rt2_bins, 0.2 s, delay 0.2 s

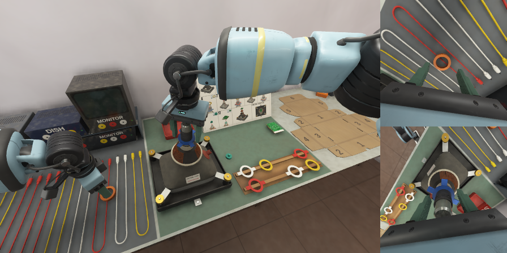R 498 9 225, -1 0 -100, 32 95 0, 64. L 413 300 60, 0 1 -100, 67 74 1, 67. Base. Head 0 44. Camera 195 0 557, 72 0 -70, -1 -100 0

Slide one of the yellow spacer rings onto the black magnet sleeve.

0 128 128 142 128 128 128 107 128 128 128 128 128 128 101 128 128 128 128 128
